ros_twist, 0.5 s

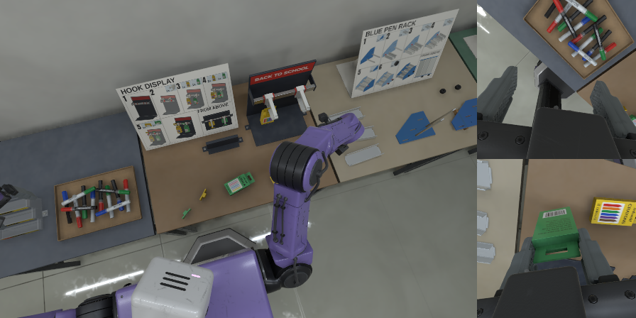R 379 -538 985, 0 0 -100, -41 91 0, 52. L 403 439 1181, 0 0 -100, 57 -82 0, 94. Base. Camera 154 -134 1919, 29 -8 -95, -27 -96 0

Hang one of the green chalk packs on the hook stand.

right_twist: {linear: {x: 0.056, y: 0.021, z: 0.012}, angular: {x: 0.01, y: -0.01, z: 1.64}}
right_gripper: {position: 0.043}
left_twist: {linear: {x: 0.000, y: 0.000, z: 0.000}, angular: {x: 0.00, y: 0.00, z: 0.00}}
left_gripper: {position: 0.094}
cmd_vel: {linear: {x: 0.000, y: 0.000}, angular: {z: 0.000}}
